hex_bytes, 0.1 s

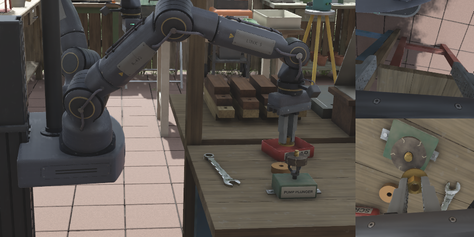R 294 483 1437, 0 100 0, -83 0 -55, 18. L -149 364 1928, 0 100 0, -20 0 98, 110. Base. Camera 629, 1 29 96, 100 -2 0

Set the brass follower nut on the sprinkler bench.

75F82F8398018018F5FFF800800800800800800000800800800
